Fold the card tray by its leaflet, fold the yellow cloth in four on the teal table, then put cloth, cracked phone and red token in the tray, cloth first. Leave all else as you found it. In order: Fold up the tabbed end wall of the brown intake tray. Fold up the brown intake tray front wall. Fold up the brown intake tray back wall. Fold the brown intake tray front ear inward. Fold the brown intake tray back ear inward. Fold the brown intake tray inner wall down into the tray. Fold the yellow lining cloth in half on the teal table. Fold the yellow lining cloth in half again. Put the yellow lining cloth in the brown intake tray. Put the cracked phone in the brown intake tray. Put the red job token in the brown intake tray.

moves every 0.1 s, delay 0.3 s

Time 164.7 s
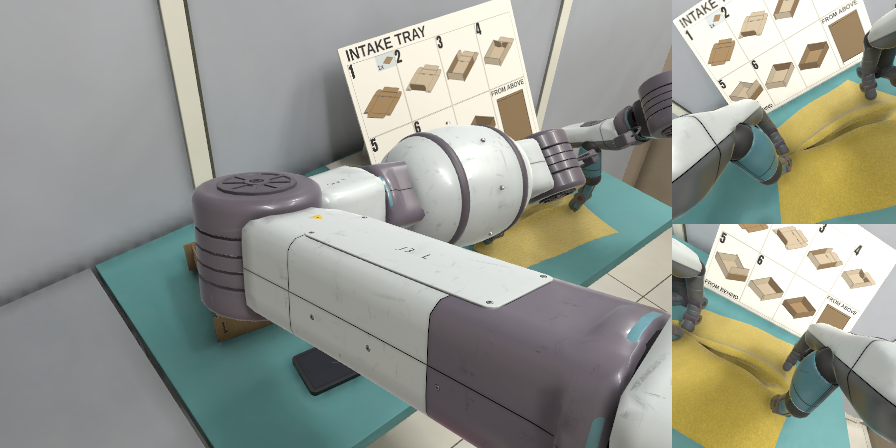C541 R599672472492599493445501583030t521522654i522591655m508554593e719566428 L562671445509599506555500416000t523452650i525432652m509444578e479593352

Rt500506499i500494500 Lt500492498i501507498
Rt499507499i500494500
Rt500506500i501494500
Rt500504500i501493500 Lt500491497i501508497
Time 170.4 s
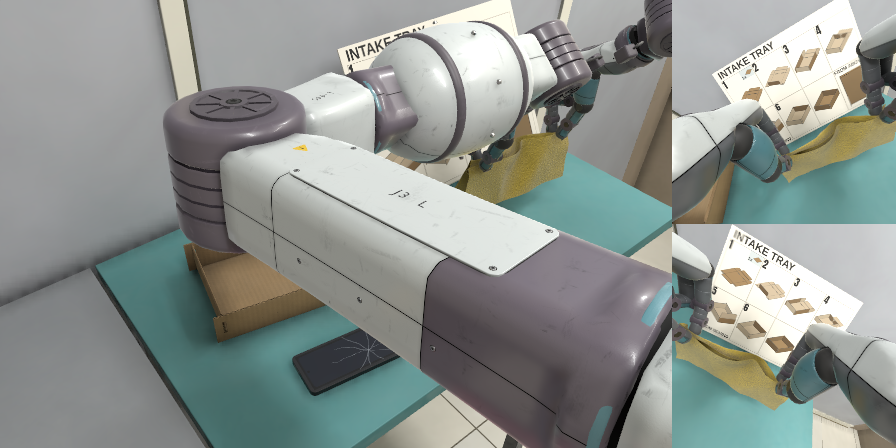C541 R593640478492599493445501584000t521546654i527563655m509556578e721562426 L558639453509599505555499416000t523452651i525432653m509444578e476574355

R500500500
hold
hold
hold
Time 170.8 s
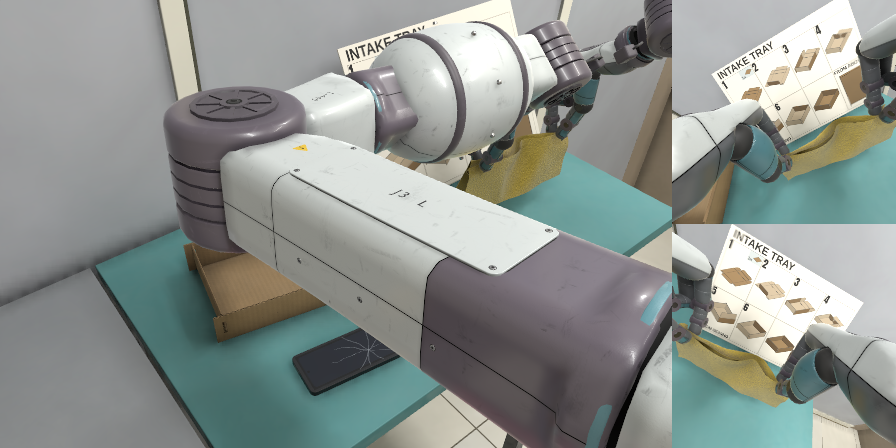C541 R593641478492599493445501584000t521546654i527563655m509556578e721562426 L558639453509599505555499416000t523452651i525432653m509444578e476574355

hold
hold
hold
hold
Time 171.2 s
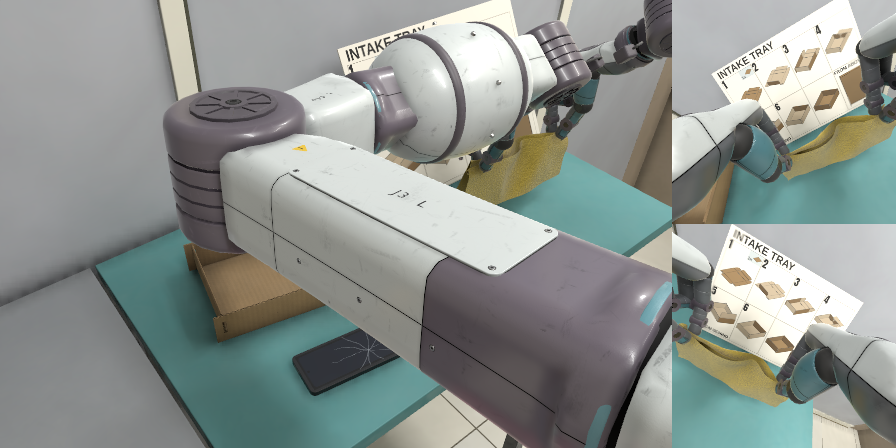C541 R593641478492599493445501584000t521546654i527563655m509556578e721562426 L558639453509599505555499416000t523452651i525432653m509444578e476574355

hold
hold
hold
hold
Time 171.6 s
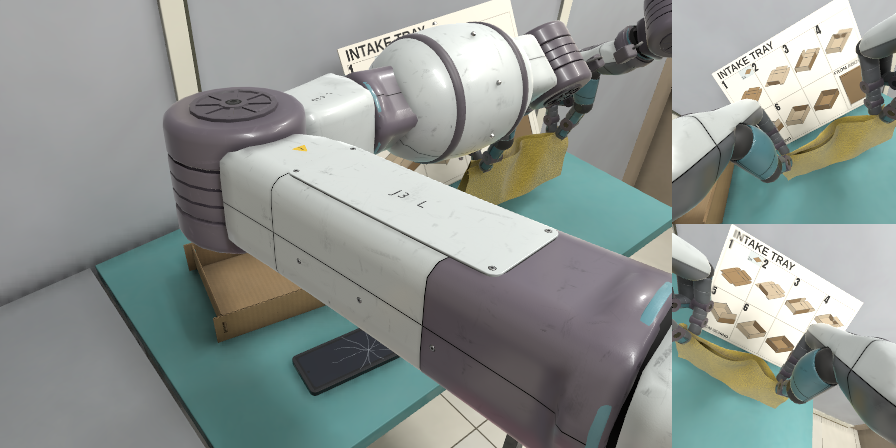C541 R593641478492599493445501584000t521546654i527563655m509556578e721562426 L558639453509599505555499416000t523452651i525432653m509444578e476574355

R506508494504500503500 L504508493504499503500
R511516488508501505500 L508516486507499506500
R514520483509501506500 L511520481509499507500
R514518483509501506500 L511518482509499507500
R514518483509501506500 L511519481508499507500e506512503
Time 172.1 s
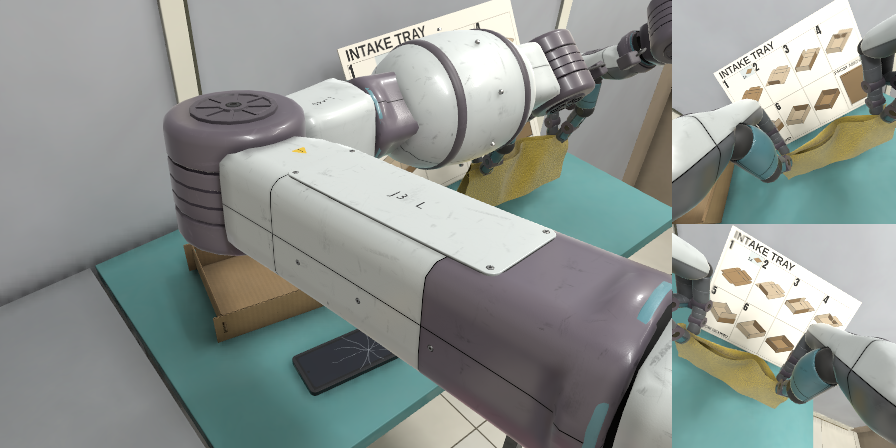C541 R594643477490599497445497584000t521546654i527563655m509556578e722562425 L559642452507599509555504417000t523452651i525432653m509444578e476575355

R513518482508501506500 L511518482508499506500e508510505
R513518482508501506500 L512518482508499506500e509512505
R513517481508501505500e511503487 L513517481508499506500e510515505
R513517481508500505500 L513516481507499506500e511515506
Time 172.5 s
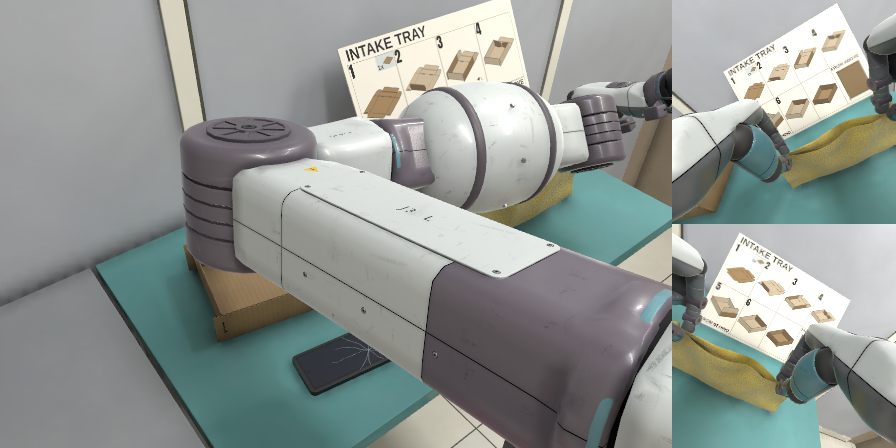C541 R599650470481598511448481583000t521546654i527563655m509556578e729562418 L563649444498597522555520419000t523452651i525432653m509444578e477581355

R512516482507500505500 L513517482507499506500e513515507
R513517482507501505500 L512517482507499505500e514515507
R513516483507501505500 L512516483507499505500e514515507
R512516484507501505500e499499501 L512515483506499505500e515516507
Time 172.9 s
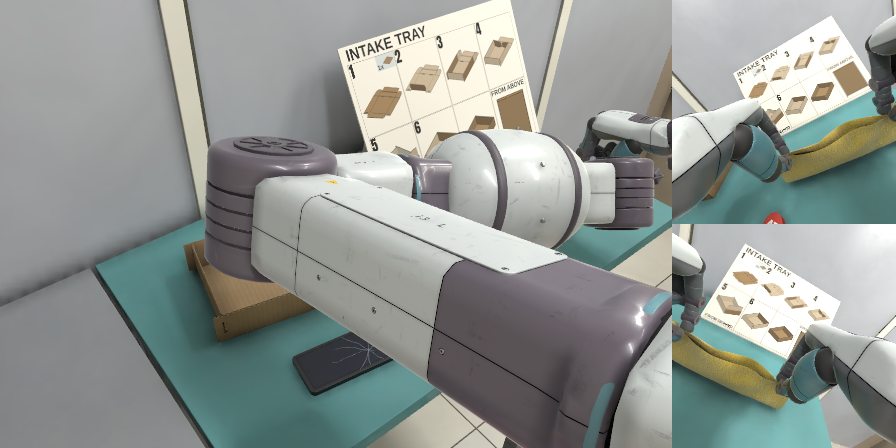C541 R604657463474594523451467580000t521546654i527563655m509556578e734563412 L568656437490594534554533423000t523452651i525432653m509444578e481586357

R511515485507501504500e496498506 L511514484506499505500
R510515485506500504500e494499508 L510515485506499505500e513525501
R510514486506500504500e493501508 L510516485506499505500e512535494
R510515485506501504500e492503510 L509515485506499505500e511538490
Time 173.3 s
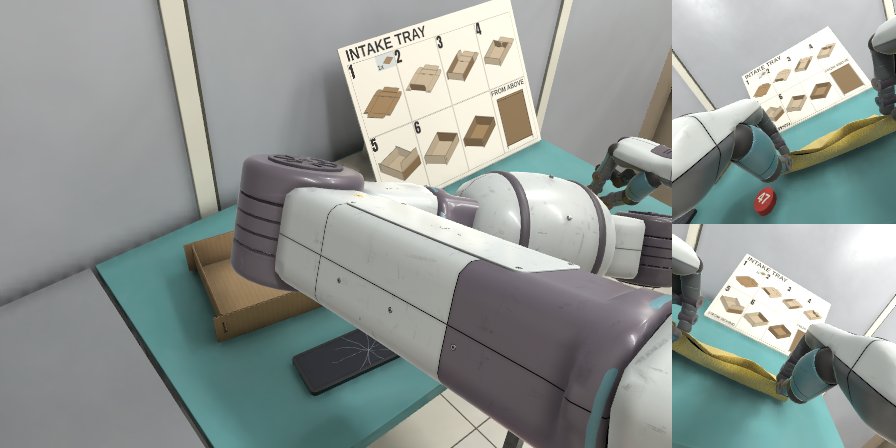C541 R609663456467589533455455577000t521546654i527563655m509556578e735563410 L572662429483589543553545428000t523452651i525432653m509444578e487593360

R509513487506501503500e491505510 L509513486506499504500e511534490
R506510491503500502500e494504507 L506510490503499503500e507523493
hold
Rt503518494
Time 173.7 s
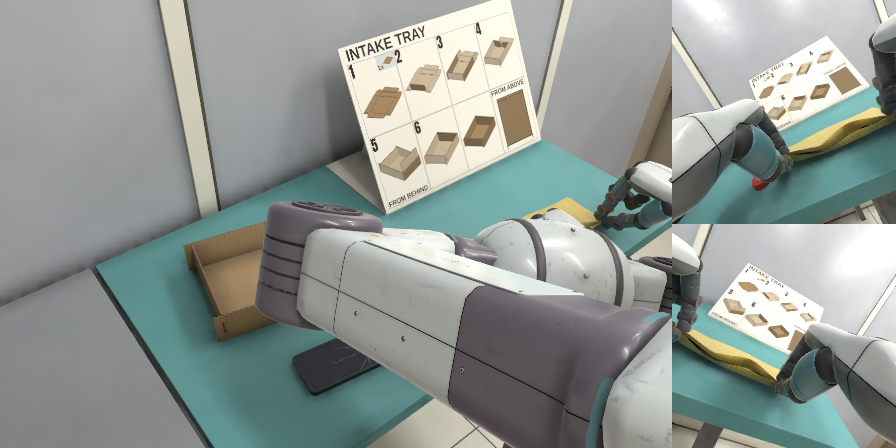C541 R613669450462583541459446573000t521547654i527563655m509556578e732563414 L576667423477583551551554433000t523452651i525432653m509444578e492605358

hold
Rt503517494
R501501501t502509496i500492496m500499503 Lt500497499i501503499m500500502e499504497
R501500500t501494499i497510500m500498509 Lt499509501i499491501m500502508e498509493
Rt501484500i496521501m500499509 L500499500t499517502i498483502m500501512e498511492
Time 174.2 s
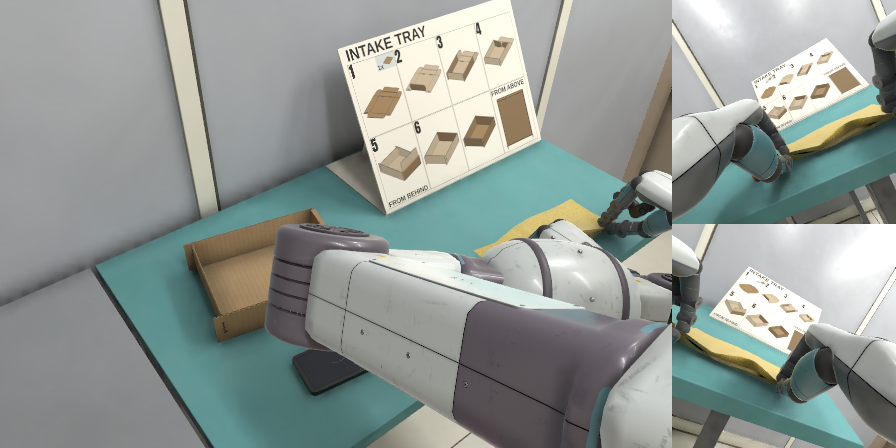C541 R614670449461582542460443572000t520547653i527563655m509556578e731564415 L577669422476582552550557435000t523452651i525432653m509444578e494611356

R500499500t502482501i496524501m500500508 L500498499t498517502i497483502m500501510e498510492
R500498500t501482501i498516500m500500503 Lt499514501m500500506e499510492
R501499499t501483501i500505499m500500503 L501500498t499512501e499511491
R503499496t500485501m500500503 L503499496t499512501m500500502e500512492
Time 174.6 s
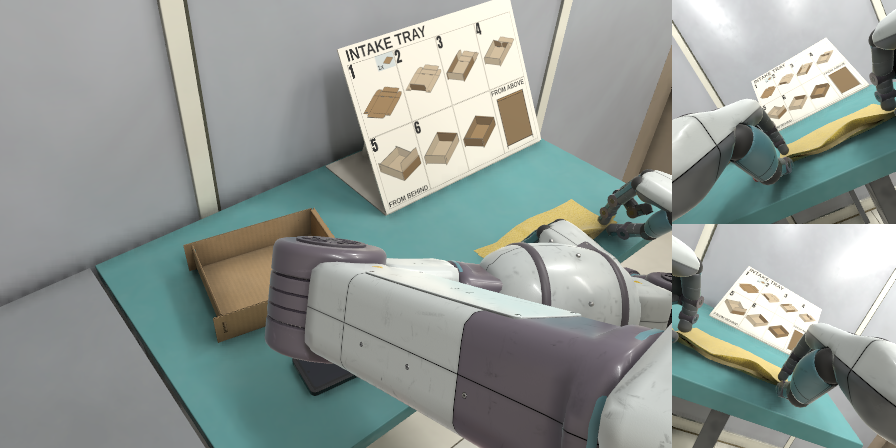C541 R614670449461582542460444572000t520546652i525567654m509554584e731564415 L577669422476582552550556435000t522455652i525428653m509446583e493614354

R505498493t500486501i500499500 L505498493t499512502e501513492
R507497489t499488502m500500502 L508497490499501500500t499511502e503518489
R509495488499500499500 L509496488e504522485
R509491487498500498500 L509492487498500499500t499507501e504523483
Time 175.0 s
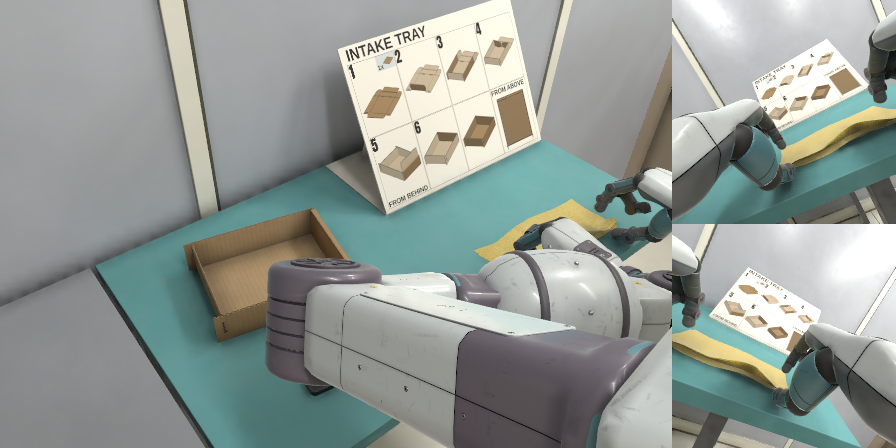C541 R615668448461582542460444572018t523532652i523586655m509554591e732563414 L577667421476582552551556435017t522467652i522414655m509446592e493618351

R508486488496500497500t499497501 L509487487497500497500t499504500e504522483
R507478491494499496500t500506500 L508478490495501496500t500497500e504523481
R505474494493499495500t500509500 L505475493493501496500t500494499e505523481
R502481496t500508499 L502482496495501497500t501493499e504515488
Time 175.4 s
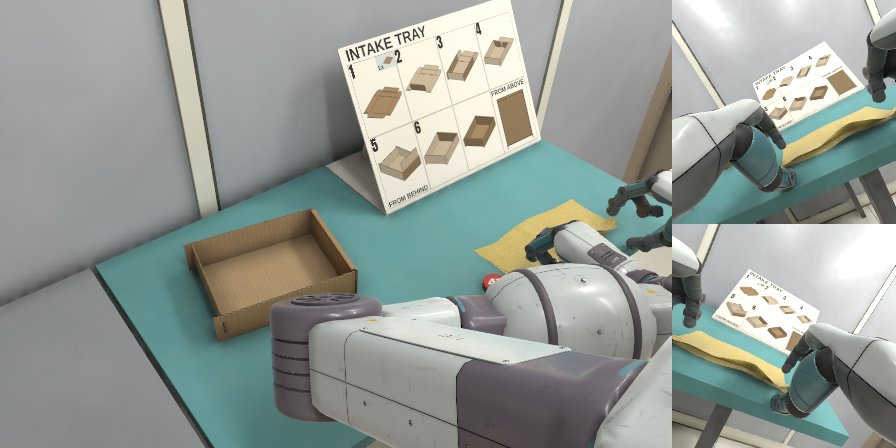C541 R618666443463583541459445573028t522521654i523586655m509554593e736560409 L580665416477583550551555433026t521476654i522414655m509446593e494627345

R500493498
hold
hold
hold
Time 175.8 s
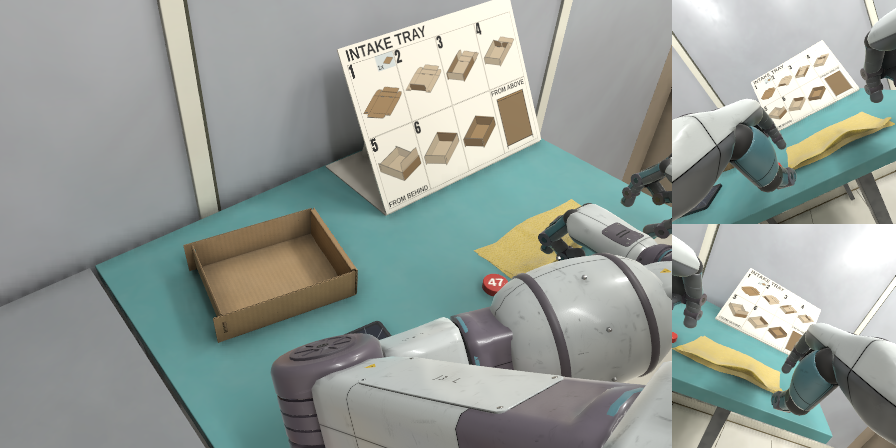C541 R620657440467588534455454577021t522528654i523586655m509554593e742553399 L583656413482588544553546429022t521472653i522414655m509446593e496635338

hold
R500499498 L500499499
hold
hold
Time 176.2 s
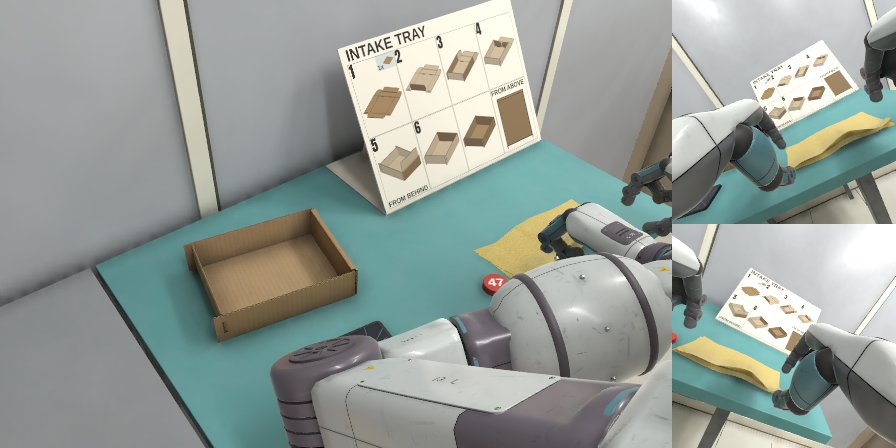C541 R620657440467588534455454577019t522530653i523586655m509554593e742553399 L583656413482588544552546428020t521470653i522414655m509446593e496635338

L500500500
hold
R500500499
R495500506496499498500t499496500i499504500 L495500507497500498500t500504500i500496500
R486500519491499494500t500492500i499508500 L486499519492500494500t500508500i499492500e491496495
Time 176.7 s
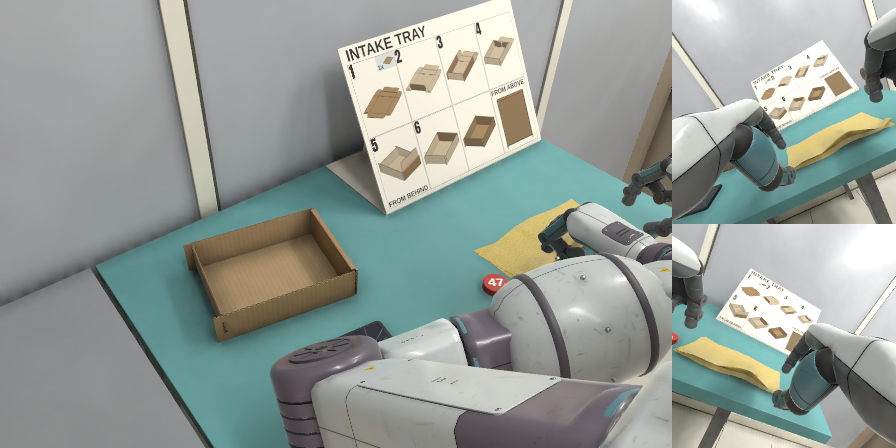C541 R620657439467588534455454577019t522530653i523586655m509554593e743553399 L583656413482588544552546428020t521470653i522414655m509446593e496635338

R479498529488499492500t500490500i499510500 L479499529488501491500t500510500i499491500e487492494
R476498531487498491500t500493500e484501523 L476499532487502490500e486491495
R477499531487498491500e480501528 L476501532487502490500e488492497
R477503532487499491500e477507530 L476504532487501490500i500499500e490493499
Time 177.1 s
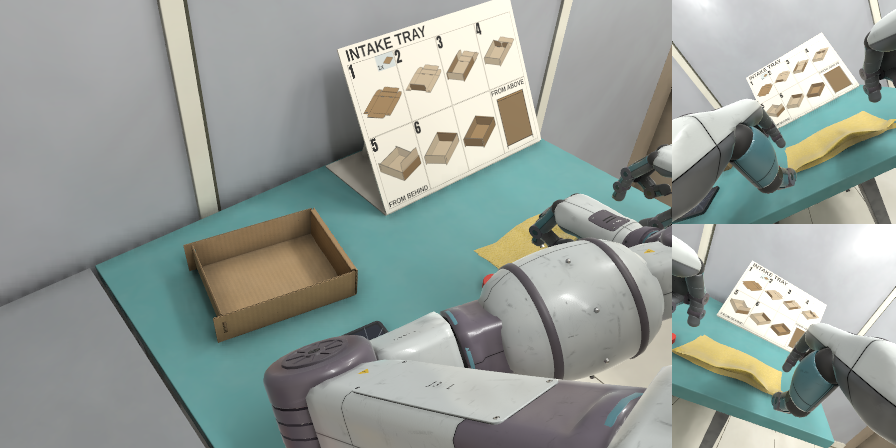C541 R617657444471592526452463580027t521525653i522591655m509554593e742553401 L580655417487592537554538425028t521475653i522408655m509446593e494635337

R476507534487499491500 L475508534487501490500e492493500
R475514536487499491500 L474514536487502490500e494494501
R479513530489499493500 L478514530490502491500e496495501
R489508515 L488509516
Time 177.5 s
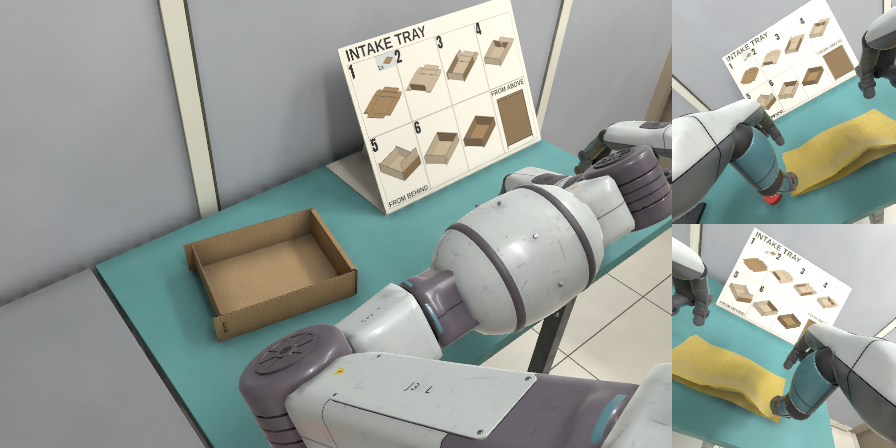C541 R608659457484598506447486583035t521520653i521596655m509554593e734554412 L571657431500598517556515418035t521480653i521404655m509446593e490631337

R498500503499500499500
L501498497501500500500
hold
hold
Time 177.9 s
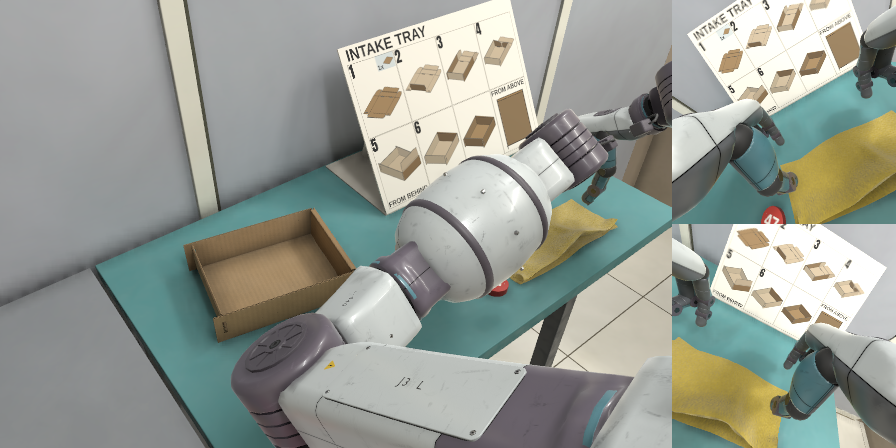C541 R601663466492599493445501583035t521520653i521596655m509554593e725564422 L564662441509599505555499416035t521481653i521404655m509446593e489629338

R499502501
L500501501
R500501501 L500501501
R500501501 L500501501
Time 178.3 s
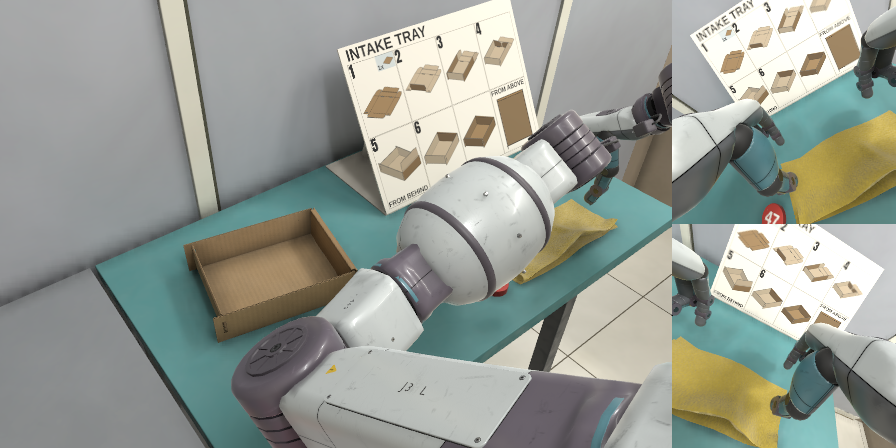C541 R601663466492599493445501584035t521520653i521596655m509554593e725563422 L565661440509599505555500416035t521481653i521404655m509446593e488629337

R499501501
hold
L499500501
hold
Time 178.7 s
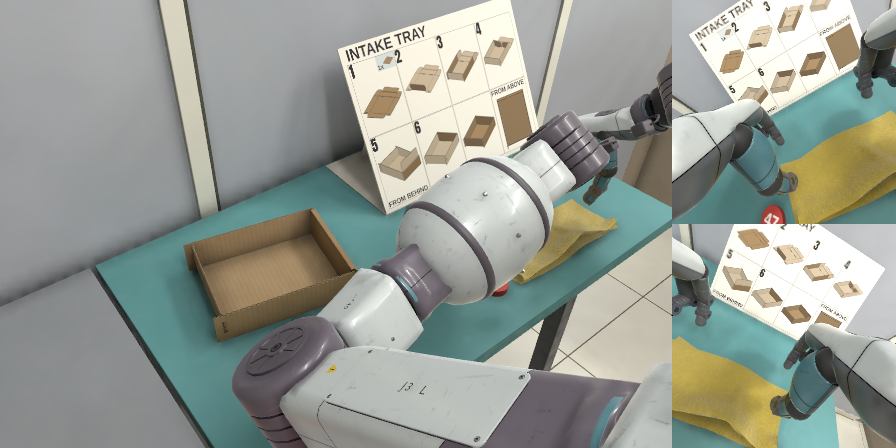C541 R601663466492599493445501584035t521520653i521596655m509554593e725564422 L564662440509599505555500416035t521481653i521404655m509446593e488629337

R501504499 L501504499
R501512497 L503513498
R501518496 L504518498
R500518496 L504518498
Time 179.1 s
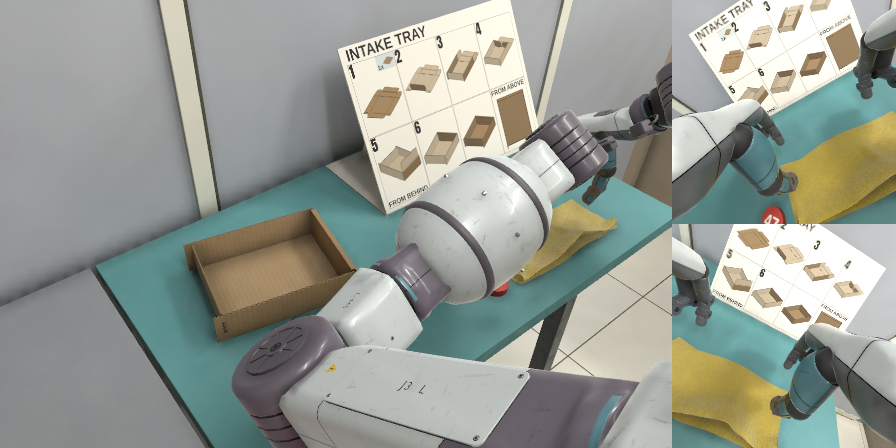C541 R601663466492599494445501584035t521520653i521596655m509554593e724564423 L564662441509599505555500416035t521481653i521404655m509446593e488629337

R501515497 L502515498e502504497
R500512498 L501513498e500502498
R500508500 L500510499
Li500499500
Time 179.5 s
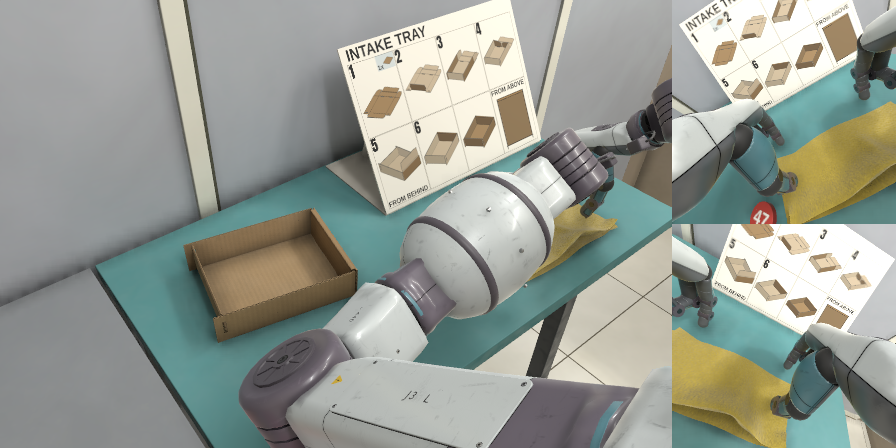C541 R601670465492599493445501584035t521520653i521596655m509554593e723566424 L566669440509599505555499416035t521481653i521404655m509446593e490632336

hold
Ri500499500
Rt501500501 Lt500500501
L500508500
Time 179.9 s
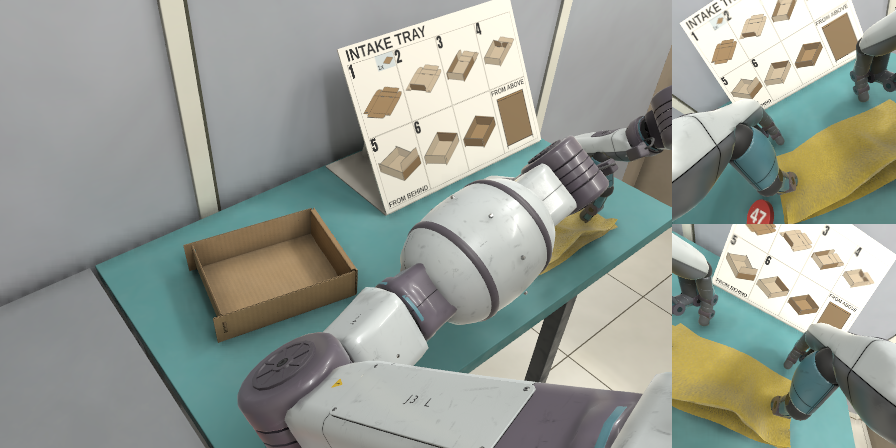C541 R601672464492599494445501584035t521520653i521597655m509554593e723567424 L566670440509599507555501416035t521480653i522404654m509446593e490632335

L500507500499500501500
Rt502499500 L500506500
Ri500499500 Lt500501500
Lt500502500
Ri500499500
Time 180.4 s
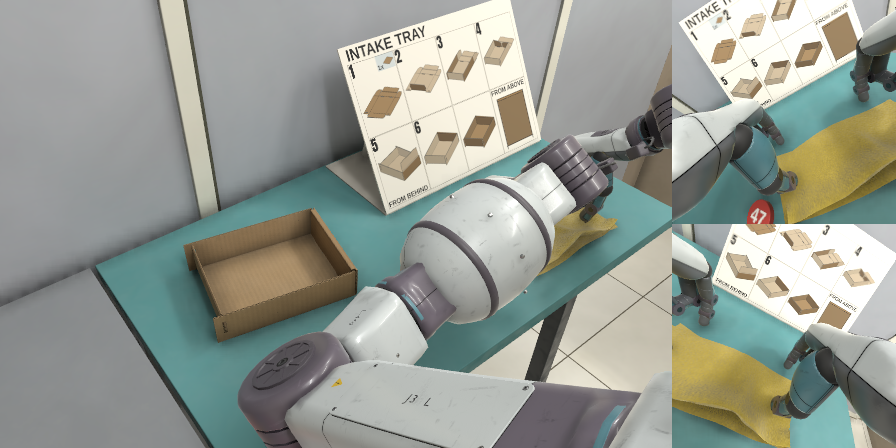C541 R601672464492599493445501584035t521520653i521597655m509554593e723567424 L566669440509599506555500416035t521479653i522404654m509446593e490632335

hold
Rt501503500i500496500 Lt500497500i500503500
Rt501505500i501495500 Lt500496500i500505500
Ri500495500
Ri500495500 Lt500495500
Rt500504500i500495500 Li501505500
Rt500504500i501494500
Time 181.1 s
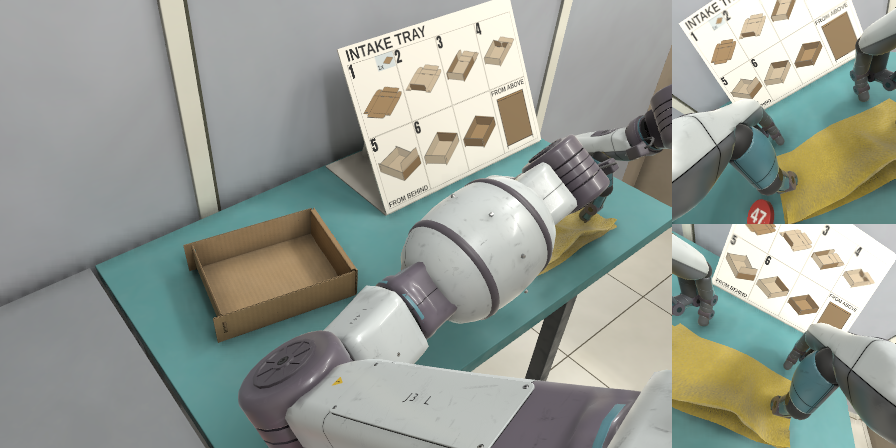C541 R601672464492599494445501583033t521521653i522595655m509554593e723567424 L566669439509599506555501416034t522479653i521404655m509446593e490632335

Rt500504500i501494500 Lt500495500i501505500
Rt500505500i501494500 Li500505500
Ri501494500 L500506501500500500500i500505500
Rt500505500i501493500 Lt499495500i500505500
Rt500505500i501493500 Lt500495500i501506500
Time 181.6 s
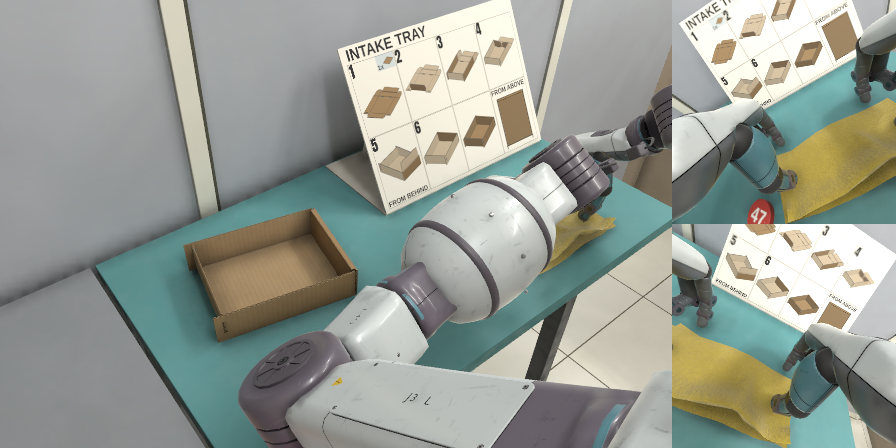C541 R601672464492599494445501584029t521523653i522591655m509554593e723567424 L566669439508599506555501416030t522477653i522407655m509446593e490632335

Rt500505500i501492500 Lt500495500i501506500
Rt500505500i501492500 Lt500494500i501506500
Rt500505500i501491499 Li501506500
Rt500506500i501490499 L500507500t500494500i501507500
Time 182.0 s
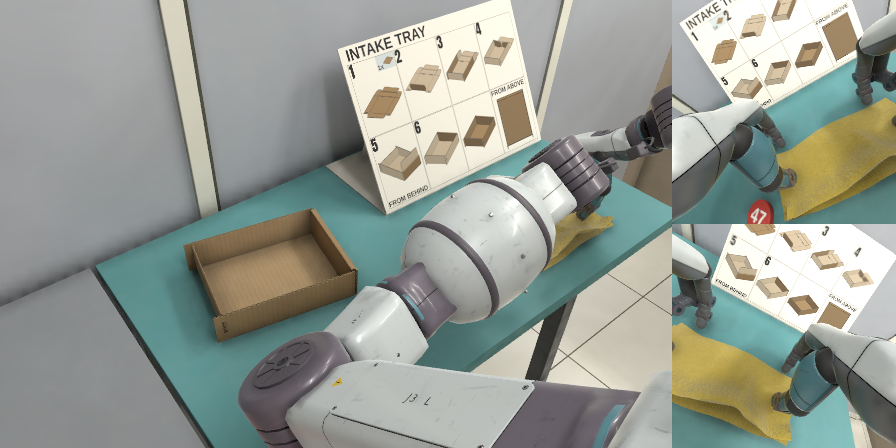C541 R601672464492599494445501584024t521526653i523587655m509554593e723567424 L566669440509599507555501417027t521475654i522410655m509446593e490632335

Rt500506500i501491499 Lt500494500i501507500
R500506501t500506500i501494500 Lt500493499i501508499
Rt500506500i501495500 Lt500493499i501508499
Rt500501499i501495500 Lt500498499i501507499
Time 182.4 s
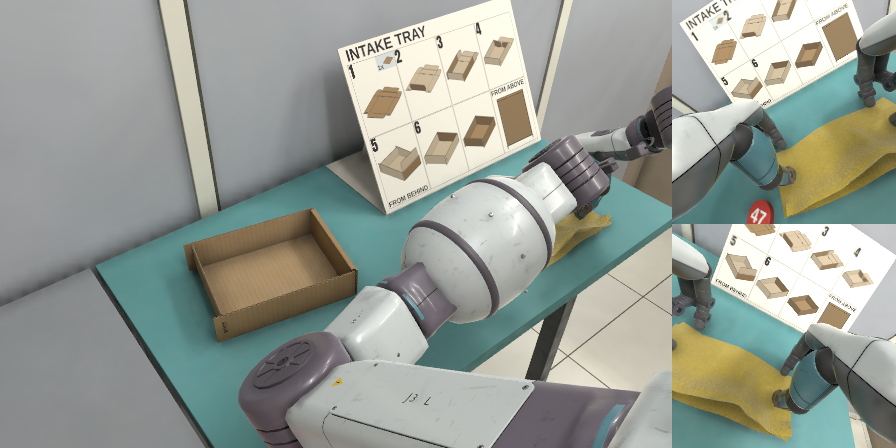C541 R601672464492599494445501584015t522531654i524577655m509554593e723567424 L566669439509599507555501416020t522471654i523415655m509446593e490632335

Ri500494500
Ri500494500 Li500504500
Ri501494499
Rt500501500i501494498 Lt499500500i500503500
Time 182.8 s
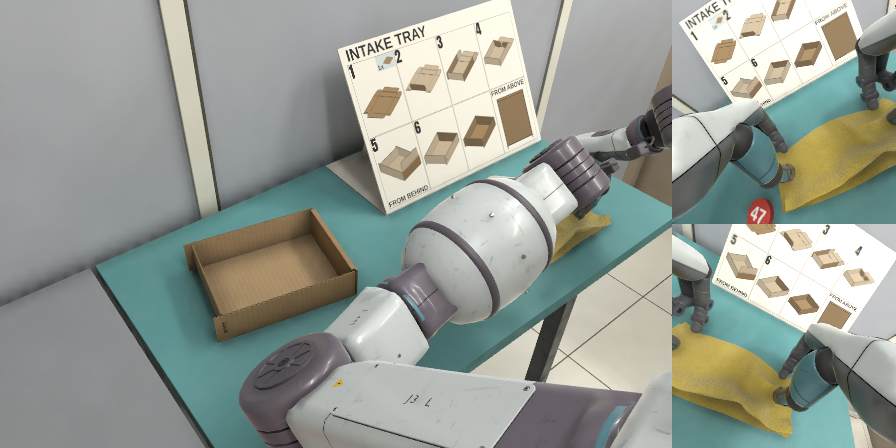C541 R602672464492599493445502584008t522534654i525571655m509554593e723567424 L566669439509599506555500416012t522467653i524424655m509446593e490633335

Rt500507499i501493498m500500499 Li501504500
Rt501513498i502490497m500500496 Li501505500
Rt501518496i502487495
Rt501516496i502487495m500500496 Li501506500
